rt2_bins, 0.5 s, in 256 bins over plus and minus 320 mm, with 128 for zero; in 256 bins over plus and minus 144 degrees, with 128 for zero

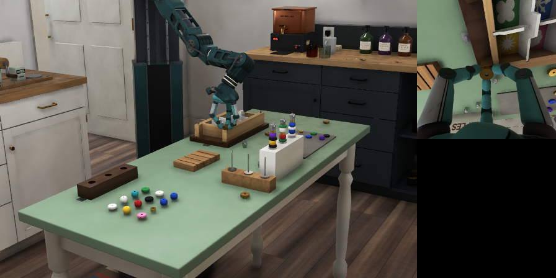R 548 193 82, 0 0 -100, -4 100 0, 24, tips 0 -21 151, 18 10 151, -17 10 151. Base. Camera 2440 -278 644, -93 20 -30, 21 98 -2

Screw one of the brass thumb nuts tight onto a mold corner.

0 128 128 128 128 128 175 219 128 128 128 128 128 128 128 128 128 128 128 128
